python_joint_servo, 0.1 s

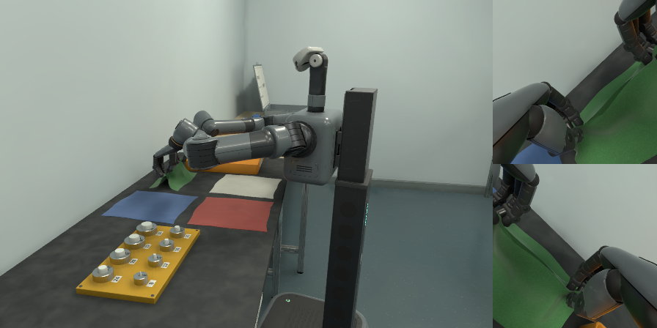R joints 68 42 -62 96 52 -67 47, 657 -13 59, 0 -1 -100, 93 38 0, 0, tips 17 41 122, 24 57 124, 6 59 124, -13 54 121. L joints 64 65 -66 115 49 -73 74, 620 153 60, 0 -1 -100, -100 -8 0, 0, tips 17 -43 121, 25 -58 124, 6 -58 124, -13 -54 121. Torso joints 565. Base. Camera -244 1351 523, 37 -88 -28, -92 -39 2
right.servo_j([1.178, 0.729, -1.089, 1.683, 0.900, -1.170, 0.828])
right.gripper.move(0.000)
right.move_thumb(0.017, 0.041, 0.122)
right.move_index(0.024, 0.057, 0.124)
right.move_middle(0.006, 0.059, 0.124)
right.move_ring(-0.013, 0.054, 0.121)
left.servo_j([1.119, 1.130, -1.153, 2.005, 0.847, -1.270, 1.298])
left.gripper.move(0.000)
left.move_thumb(0.017, -0.043, 0.121)
left.move_index(0.025, -0.058, 0.124)
left.move_middle(0.006, -0.058, 0.124)
left.move_ring(-0.013, -0.054, 0.121)
torso.move(0.565)
base.move(0.000, 0.000, 0.000)

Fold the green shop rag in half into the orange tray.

right.servo_j([1.201, 0.743, -1.065, 1.702, 0.930, -1.204, 0.822])
right.move_thumb(0.020, 0.061, 0.113)
right.move_index(0.023, 0.044, 0.120)
right.move_middle(0.006, 0.052, 0.122)
left.servo_j([1.148, 1.146, -1.129, 2.019, 0.892, -1.299, 1.282])
left.move_thumb(0.020, -0.061, 0.113)
left.move_index(0.024, -0.045, 0.119)
left.move_middle(0.006, -0.052, 0.121)
torso.move(0.569)
